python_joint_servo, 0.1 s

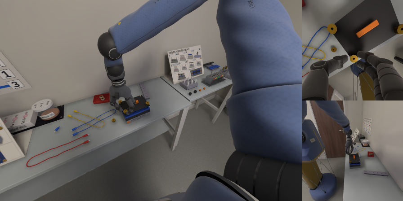R joints 127 25 -123 125 -59 19 -54, 608 -70 122, 0 0 -100, -52 -86 0, 24, tips 0 -24 176, 15 22 178, -15 23 178. Torso joints 619. Base. Camera 133 -37 592, 69 -29 -66, -39 -92 0
arm.servo_j([2.219, 0.434, -2.142, 2.176, -1.029, 0.329, -0.935])
arm.gripper.move(0.024)
arm.move_thumb(0.000, -0.024, 0.176)
arm.move_index(0.015, 0.022, 0.178)
arm.move_middle(-0.015, 0.023, 0.178)
torso.move(0.619)
base.move(0.000, 0.000, 0.000)

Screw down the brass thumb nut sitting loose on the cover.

arm.servo_j([2.237, 0.423, -2.166, 2.180, -1.000, 0.333, -1.338])
arm.gripper.move(0.025)
arm.move_middle(-0.015, 0.022, 0.178)
